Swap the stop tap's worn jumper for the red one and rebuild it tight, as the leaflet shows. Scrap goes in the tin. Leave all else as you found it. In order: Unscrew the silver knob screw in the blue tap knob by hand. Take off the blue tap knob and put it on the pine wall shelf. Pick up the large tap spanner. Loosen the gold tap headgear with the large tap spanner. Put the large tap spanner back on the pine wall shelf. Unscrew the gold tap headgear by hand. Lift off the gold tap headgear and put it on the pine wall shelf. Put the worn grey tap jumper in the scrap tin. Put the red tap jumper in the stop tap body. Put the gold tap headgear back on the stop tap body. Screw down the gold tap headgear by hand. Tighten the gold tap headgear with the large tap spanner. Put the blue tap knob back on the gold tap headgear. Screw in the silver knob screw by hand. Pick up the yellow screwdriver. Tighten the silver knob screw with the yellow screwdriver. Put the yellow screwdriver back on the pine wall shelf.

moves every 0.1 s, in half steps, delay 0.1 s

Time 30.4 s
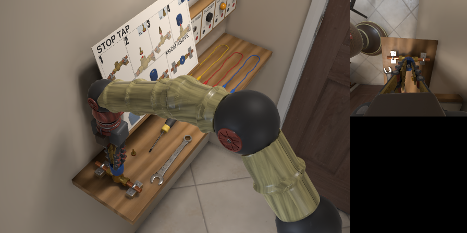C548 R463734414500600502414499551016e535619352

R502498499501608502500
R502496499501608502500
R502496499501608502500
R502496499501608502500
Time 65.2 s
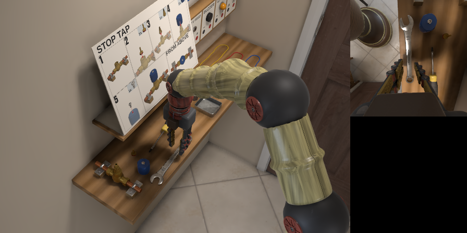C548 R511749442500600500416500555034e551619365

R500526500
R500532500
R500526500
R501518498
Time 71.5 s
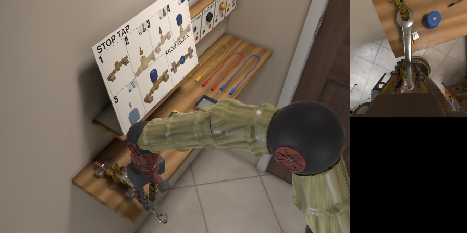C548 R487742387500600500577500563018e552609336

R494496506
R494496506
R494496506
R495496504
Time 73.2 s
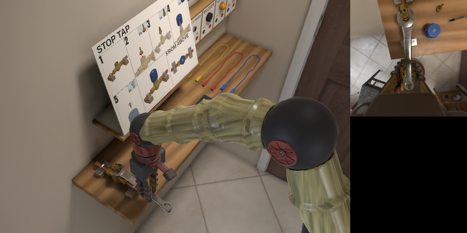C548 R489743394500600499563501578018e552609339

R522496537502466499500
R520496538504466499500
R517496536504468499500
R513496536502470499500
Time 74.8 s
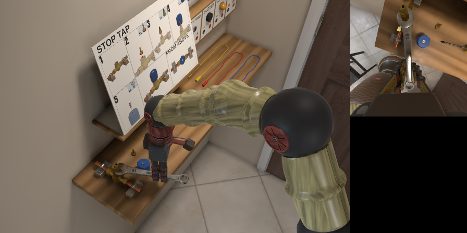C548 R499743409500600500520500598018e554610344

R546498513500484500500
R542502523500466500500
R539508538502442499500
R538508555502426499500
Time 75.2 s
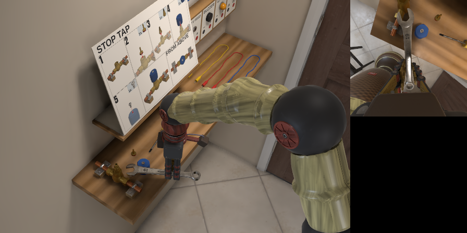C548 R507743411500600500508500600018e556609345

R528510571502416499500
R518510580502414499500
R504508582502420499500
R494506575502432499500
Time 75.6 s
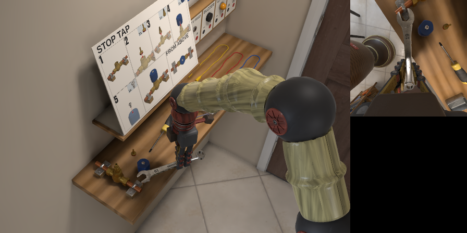C548 R513746425500600500452500588018e555612354

R488504562502446499500
R488506550502458501500
R493510531502472501500
R497518518502484501500
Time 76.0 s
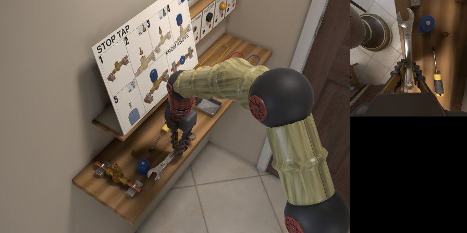C548 R511748440500600500421500561018e551617364

R498524507
R498530501500498500500
R499528498
R501524498
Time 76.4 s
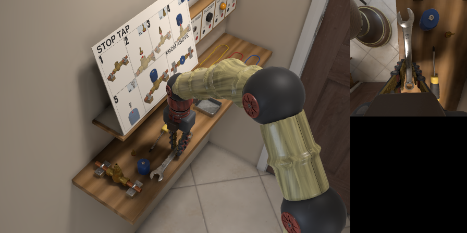C548 R511755442500600501416500555018e549621369

R501514498
hold
hold
hold
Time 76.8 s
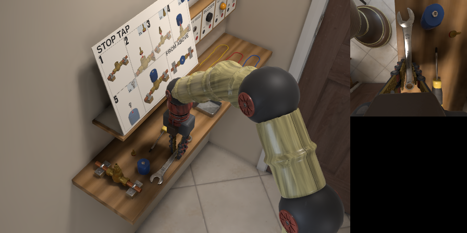C548 R511758443500600500416500555018e548622370

hold
hold
R499496496
hold
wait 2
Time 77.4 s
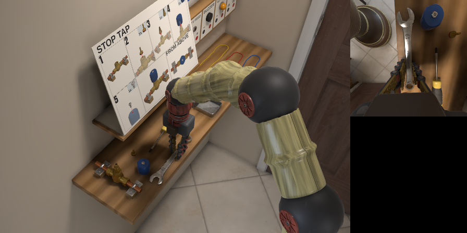C548 R510758442500600500416500555018e548622370

hold
R501496498500498500514
R501496498500498500509
hold
hold
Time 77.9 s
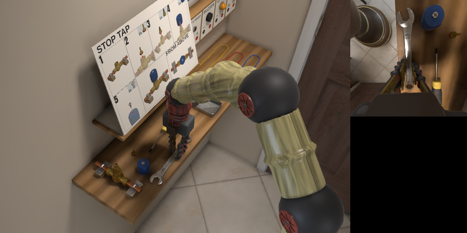C548 R510758442500600500416500554020e548622370

hold
hold
R501484498
R501462498
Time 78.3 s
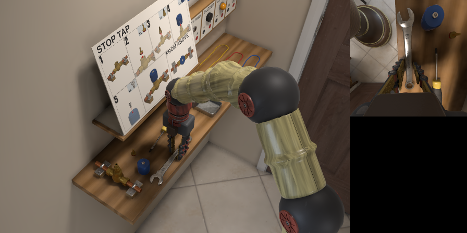C548 R511758442500600500416500554027e548622370

R493442492501512502500
R480438481501534502500
R463442467500560500497
R449452457500582500500
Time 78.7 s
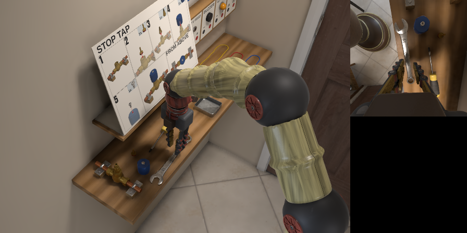C548 R508747440499600501426499567027e550618365

R441458451500594500500
R441460451500598500500
R444464454501598502500
R448466460501598502500
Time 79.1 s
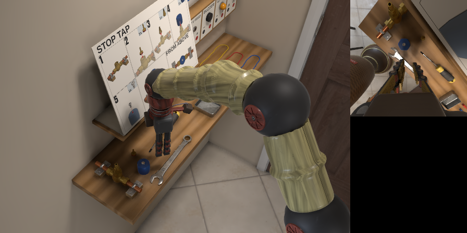C548 R495739431501600502483498599024e548615357

R451472463501598502500
R452476467501596502500
R452478467501598504500
R453478469501598504500
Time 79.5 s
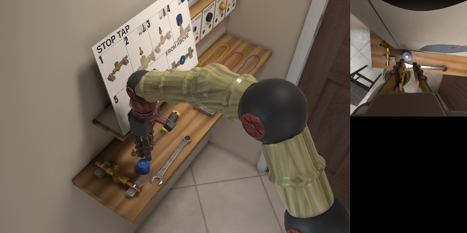C548 R483733423501600503559497581024e545613352

R455480470501598504500
R458482473499600504500
R459486477499600504500
R461488481501598504500
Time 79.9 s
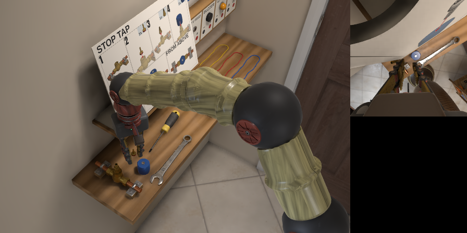C548 R475730418501600503595498531024e542613350

R464492484501596504500
R466494485501596504500
R469498489501594504500
R472500492501586504500
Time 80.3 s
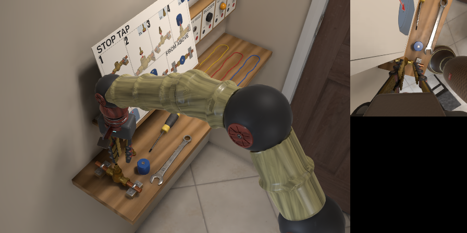C548 R467729415501600503593500463024e539614350

R477504494501568504500
R486508496501548504500
R494520495501530502500
R499530496
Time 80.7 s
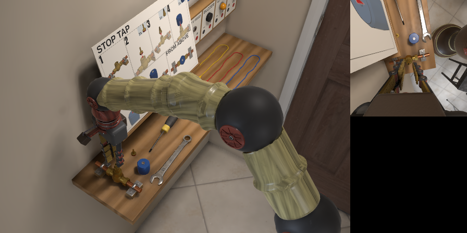C548 R463731414501600504567502426024e536616351

R499536498500504500500
R500536500
R502526499
hold
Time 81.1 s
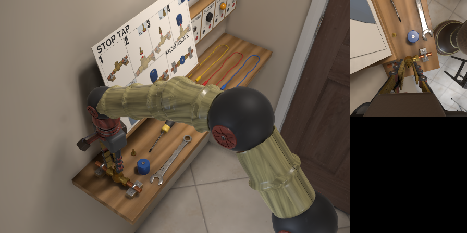C548 R462739414501600504565502424024e533618353

hold
hold
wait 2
R502496499
hold
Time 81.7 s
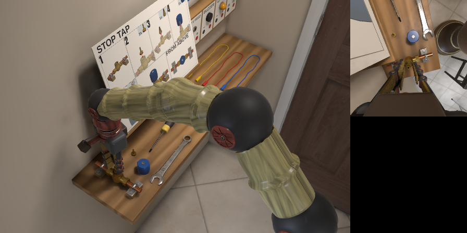C548 R462740414501600504565502424024e533618353

hold
R502496499500500500487
hold
hold
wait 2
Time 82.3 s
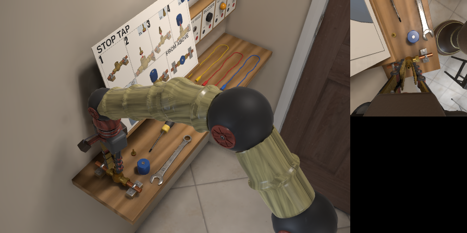C548 R463740414501600504565502424015e533618353

hold
hold
R500498500501500502496
R502498499500478500500
R502498499501436498500
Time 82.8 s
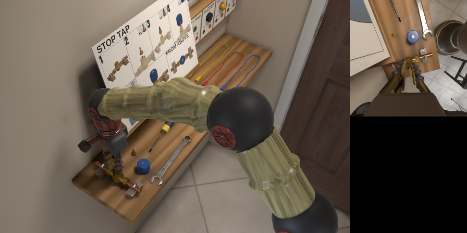C548 R463740414501600504566502425014e533618353

R502496499501406498500
R502496499501396496500
R502496499499394496500
R502496499499394496500
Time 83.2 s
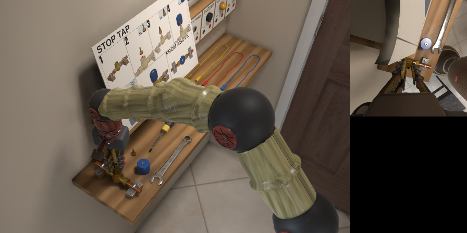C548 R463740414501600504600500490014e533618353

R502496499499394496500
R500496500500396494500
R500496500500396494500
R502498499501394496500
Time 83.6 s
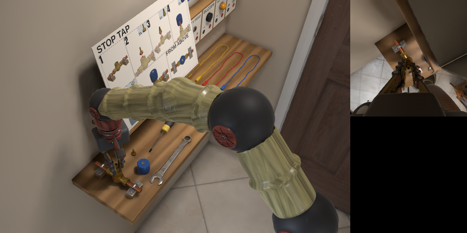C548 R463740414501600504585497553014e533618353

R502498499499394496500
R502498499501394496500
R502498499500394494500
R502498499501394496500
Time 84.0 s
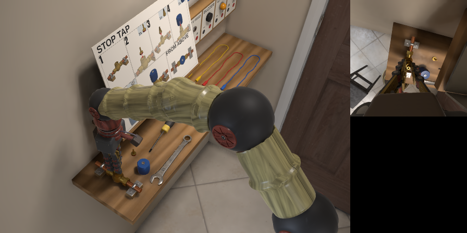C548 R463740414501600504514496599014e533618353

R502496499499394496500
R502496499499394496500
R502496499500396494500
R502496499501396496500
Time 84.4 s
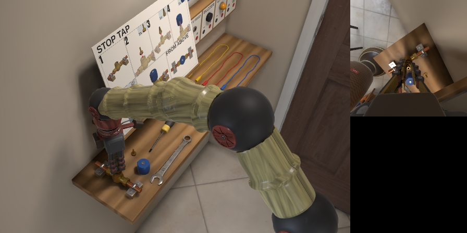C548 R462740414501600504442497581014e533618353

R502498499501416496514
R502498499499456498509
hold
hold
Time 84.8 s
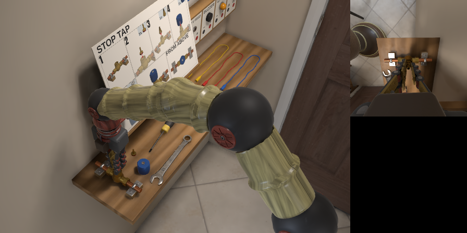C548 R462740414501600504416499554015e533618353

hold
hold
hold
hold
R501496498502546501500
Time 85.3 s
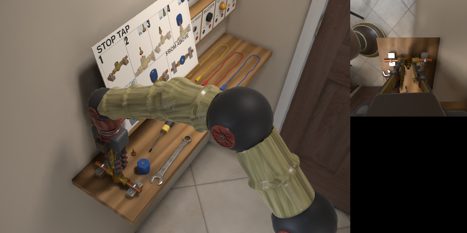C548 R462740414501600504416499554023e533618353

R501496498503592503500
R501496498502614506500
R502496499502616506500
R504496499502616506500
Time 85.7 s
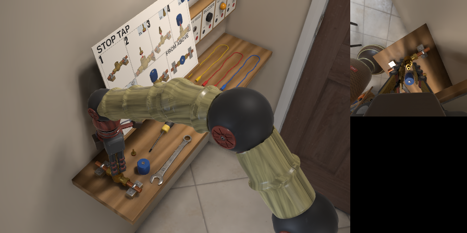C548 R462740414501600505474496596023e533618353

R502498499502614506500
R502498499500614506500
R502496499499616504500
R504496499499616504500
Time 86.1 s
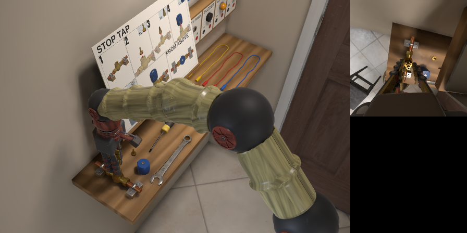C548 R463740414501600504554496584023e533619353

R503498497501614504500
R503498497502614506500
R501496498502616506500
R501496498502616506500
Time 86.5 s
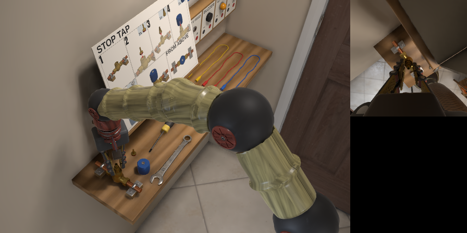C548 R463740414501600504596498527023e533619353

R501498498499614504500
R501498498499614504500
R502498499502616506500
R502496499502616506500
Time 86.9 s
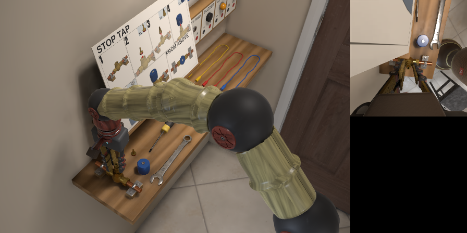C548 R463740414501600504585501447023e533619353

R501496498502614506500
R501496498501614504500
R501498498501616504500
R500498500502616506500
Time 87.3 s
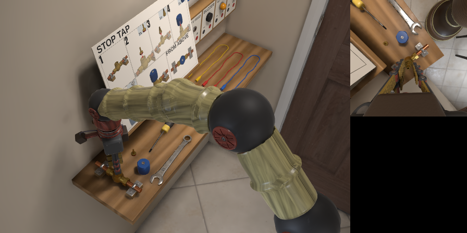C548 R463740414501600504508504400023e533619353

R500496500502608506488
R502496499501568504500
R502496499501526502500
hold
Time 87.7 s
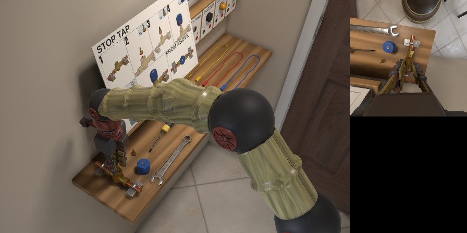C548 R463740414500600504458504410022e533619352

hold
R501498498
R502498499500492500500
R504496499499454498500
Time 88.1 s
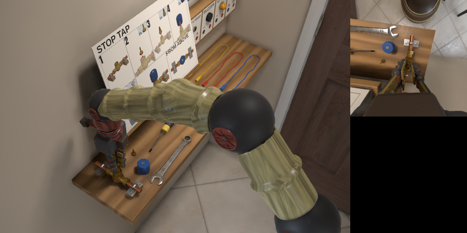C548 R462740414500600504459504409014e533619352

R504496499499412496496
R504496499499390496500
R504496499500386494500
R502496499500384494500
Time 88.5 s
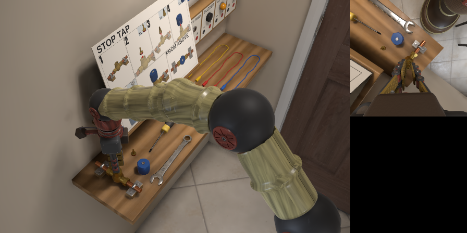C548 R463740414500600504519504402014e533619353

R502496499500384494500
R502496499499386496500
R502496499499386496500
R502496499499384496500
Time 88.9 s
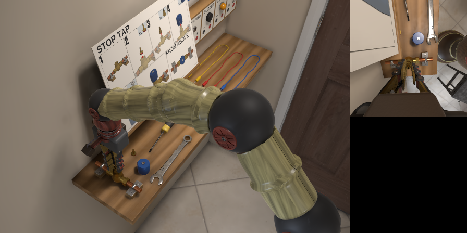C548 R463740414501600504585502447014e533619353

R502496499500384494500
R502496499500384494500
R500498500500386494500
R500498500498386494500
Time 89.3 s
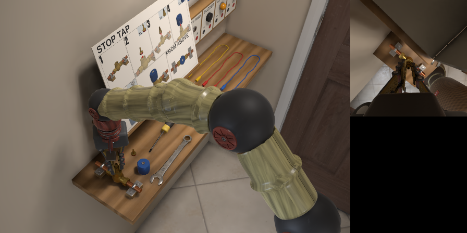C548 R463740414501600504593497537014e533619353

R500498500498384494500
R500498500499384496500
R500498500501384496500
R500498500501386496500
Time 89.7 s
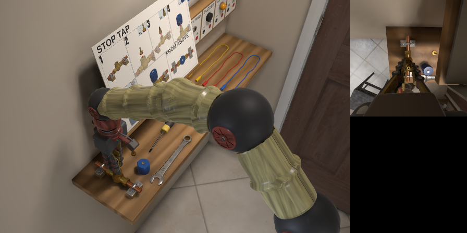C548 R463740414501600504535496594014e533619353

R500498500501386496500
R501496498499384496500
R501496498499384496500
R501496498501384496500
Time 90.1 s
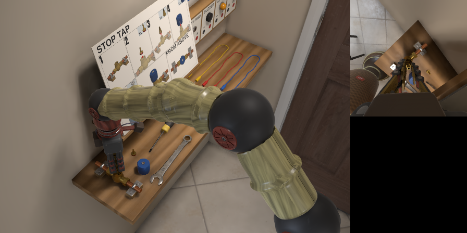C548 R463740414501600504454497589014e533619353

R501496498501392496514
R501496498501432496509
R502496499499474498500
hold
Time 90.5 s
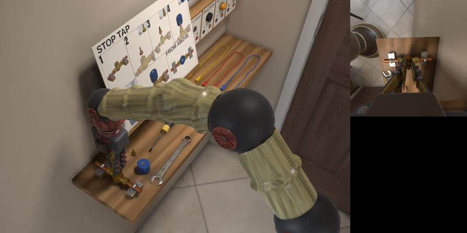C548 R462740414501600505416498554015e533619352

hold
R501498498
hold
hold
hold
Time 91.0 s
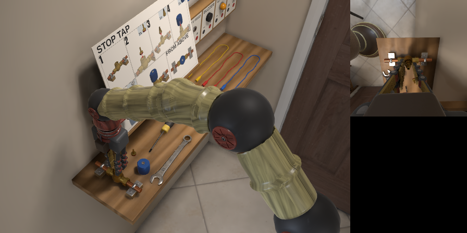C548 R462740414501600504416498555023e533619353

R502496499501546502500
R502496499501592504500
R502496499502614506500
R504498499502614506500
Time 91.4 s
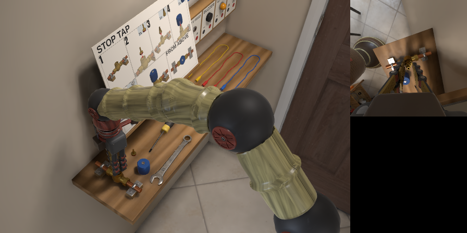C548 R462740414501600505455496589023e533619352

R504498499501614504500
R502498499499616504500
R502496499500616506500
R502496499502614506500
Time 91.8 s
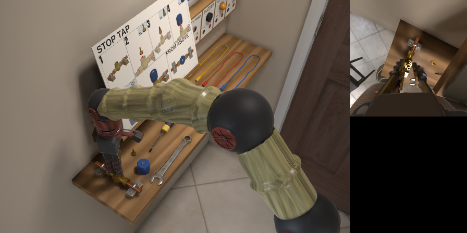C548 R463740414501600504536496593023e533619353

R503496497501614504500
R501498498501616504500
R501498498502616506500
R501498498502614506500
